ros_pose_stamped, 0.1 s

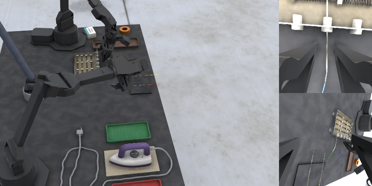R 359 -73 185, -53 53 -66, -35 57 74, 66. L 286 267 31, -20 -4 -98, -19 98 0, 20. Camera 511 -1285 1122, -2 76 -64, 100 4 2
right_pose: {position: {x: 0.3593, y: -0.0734, z: 0.1852}, orientation: {x: 0.282, y: -0.866, z: -0.369, w: 0.185}}
right_gripper: {position: 0.0660}
left_pose: {position: {x: 0.2864, y: 0.2674, z: 0.0314}, orientation: {x: 0.095, y: -0.990, z: 0.012, w: 0.104}}
left_gripper: {position: 0.0205}

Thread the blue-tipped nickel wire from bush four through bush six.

right_pose: {position: {x: 0.3595, y: -0.0733, z: 0.1853}, orientation: {x: 0.282, y: -0.866, z: -0.369, w: 0.185}}
left_pose: {position: {x: 0.2863, y: 0.2674, z: 0.0315}, orientation: {x: 0.097, y: -0.990, z: 0.012, w: 0.104}}
left_gripper: {position: 0.0014}
